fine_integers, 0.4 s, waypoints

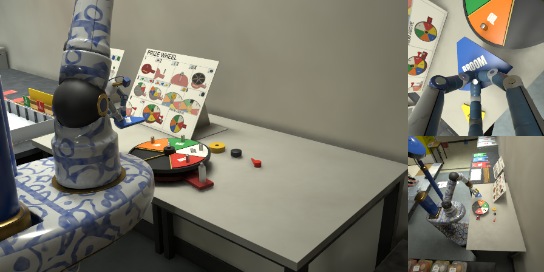R 383 317 144, 47 -4 -88, -88 7 -47, 8, tips 0 -11 146, 11 6 146, -11 5 146. Base. Camera -428 -812 576, 68 64 -35, 68 -73 -2
38308,31676,14425,-18781,20305,-5086,792,0,-1084,14590,1132,644,14601,-1072,545,14594,0,0,0

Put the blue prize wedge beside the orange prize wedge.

34602,22102,11379,-17667,22092,-5270,0,0,-304,14180,114,58,14035,28,46,14094,6,3,-1
